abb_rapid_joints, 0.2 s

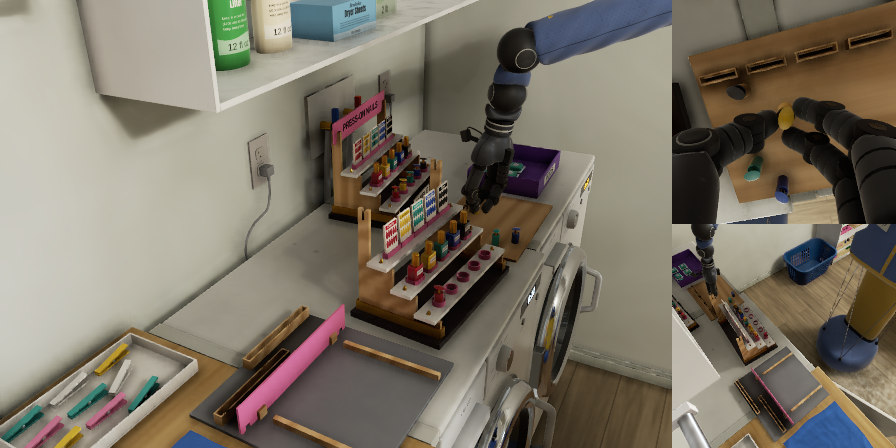R joints 104 51 -122 86 -62 5 -128, 874 -480 74, 16 1 -99, -27 -96 -5, 6, tips 0 -16 177, 15 17 179, -15 9 177. Torso joints 738. Camera 431 815 720, 48 -75 -46, -85 -53 -4
MoveAbsJ [104.5,50.6,-121.9,86.5,-62.2,4.9,-127.9], vmax, fine, tool0;
g_MoveTo 5.9;
Set_thumb [0.0,-15.6,176.7];
Set_index [15.2,16.9,178.8];
Set_middle [-15.2,8.8,177.2];
Set_torso [737.8];

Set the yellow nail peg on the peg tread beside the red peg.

MoveAbsJ [107.7,50.6,-122.3,92.6,-64.0,4.1,-125.6], vmax, fine, tool0;
g_MoveTo 0.0;
Set_thumb [0.0,-13.5,175.9];
Set_index [15.2,13.3,177.5];
Set_middle [-15.2,9.2,177.3];
